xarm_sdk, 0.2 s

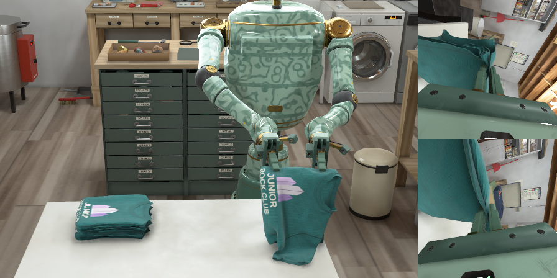R 739 -69 1021, 97 9 -24, 24 2 97, 9. L 736 72 1020, 96 -11 -24, 24 -4 97, 7. Base. Camera 2369 -298 1803, -92 2 -38, 1 100 1
right.set_servo_cartesian([738.6, -68.9, 1021.0, 103.8, 0.0, 95.3])
right.set_gripper_position(66)
left.set_servo_cartesian([736.2, 72.4, 1020.4, 104.1, -0.5, 83.3])
left.set_gripper_position(58)
base.move(0.0, 0.0, 0.0)

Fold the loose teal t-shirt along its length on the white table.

right.set_servo_cartesian([719.6, -68.5, 1007.3, 103.7, 0.0, 95.2])
right.set_gripper_position(57)
left.set_servo_cartesian([717.2, 72.8, 1006.7, 104.1, -0.5, 83.3])
left.set_gripper_position(52)
